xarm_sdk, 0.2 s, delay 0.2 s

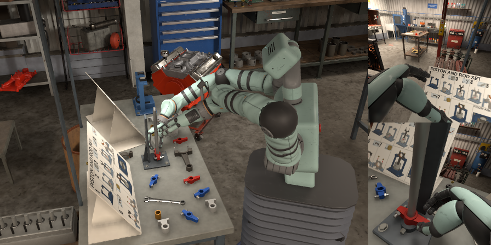R 625 -85 60, -26 48 -84, 84 54 5, 25, tips 13 20 105, 20 58 105, 6 58 106. L 431 232 404, 66 -33 -67, -42 -91 3, 81, tips 13 10 103, 20 -89 104, 5 -89 105. Base. Camera 89 1233 1074, 24 -81 -53, -96 -28 -2
right.set_servo_cartesian([625.3, -85.3, 60.0, 176.3, -32.9, 124.7])
right.set_gripper_position(266)
right.move_thumb(12.7, 20.1, 104.5)
right.move_index(20.0, 57.8, 105.2)
right.move_middle(5.6, 58.0, 105.8)
left.set_servo_cartesian([430.9, 231.7, 403.8, 177.1, -47.8, -22.8])
left.set_gripper_position(850)
left.move_thumb(12.7, 10.3, 103.3)
left.move_index(19.9, -88.9, 104.3)
left.move_middle(5.3, -89.5, 105.3)
base.move(0.0, 0.0, 0.0)

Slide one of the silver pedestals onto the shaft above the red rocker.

right.set_servo_cartesian([605.9, -137.9, 127.8, 177.2, -32.0, 128.2])
right.set_gripper_position(270)
right.move_thumb(12.9, 20.2, 104.6)
right.move_index(20.0, 58.6, 105.2)
right.move_middle(5.5, 58.1, 105.8)
left.set_servo_cartesian([430.7, 231.7, 403.8, 177.1, -47.8, -22.8])
left.move_index(19.9, -89.0, 104.3)
left.move_middle(5.4, -89.5, 105.3)
